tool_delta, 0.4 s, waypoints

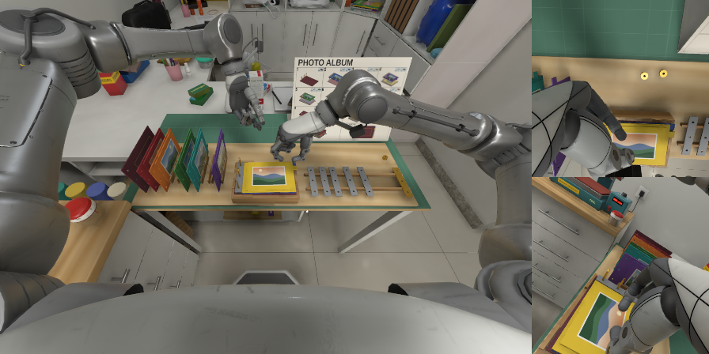R 62 396 335, -13 99 -11, -99 -14 0, 11, tips 16 31 122, 18 70 124, 7 47 80, -11 43 71. L -20 354 447, 54 44 -72, 33 -89 -30, 5, tips 16 -35 134, 17 -66 135, 7 -47 80, -11 -44 71. Base. Head 0 55. Camera 541, 0 82 57, 100 0 0

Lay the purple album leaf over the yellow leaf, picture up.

R497381503501500497501t501501500i500499500m500500500r500500499 L468514465544533479501t500500500i500500500m500500500r500500499 B500501500 E500500
